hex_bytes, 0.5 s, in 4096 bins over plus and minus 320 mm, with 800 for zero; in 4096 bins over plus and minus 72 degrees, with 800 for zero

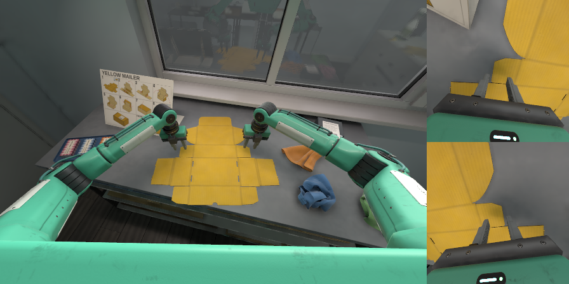R 179 627 497, -12 99 0, 99 12 -1, 39. L -163 631 492, 13 99 0, 99 -13 0, 40. Base. Head 1 50. Camera 677, 0 77 64, 100 0 0

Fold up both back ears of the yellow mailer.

7D8818900800813806A4180D7F78E5800800800A3B800800800800800
